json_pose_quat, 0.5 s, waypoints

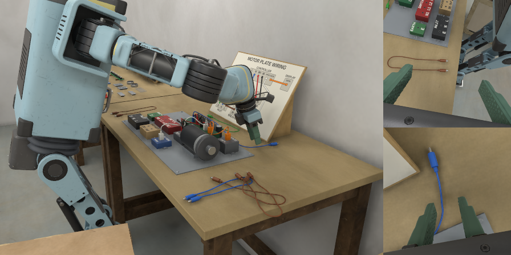R 540 -338 40, 31 -7 -95, -22 -98 0, 33. L 212 380 251, 0 -70 -71, -100 -1 1, 99. Base. Camera -190 -1262 518, 43 83 -35, 89 -46 0
{"right": {"position": [0.540, -0.338, 0.040], "rotation": [0.018, 0.981, -0.110, 0.160], "gripper": 0.033}, "left": {"position": [0.212, 0.380, 0.251], "rotation": [0.270, 0.658, -0.650, 0.267], "gripper": 0.099}, "base": [0.000, 0.000, 0.000]}

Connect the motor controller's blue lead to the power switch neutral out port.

{"right": {"position": [0.581, -0.351, 0.074], "rotation": [0.011, 0.934, -0.032, 0.356]}}
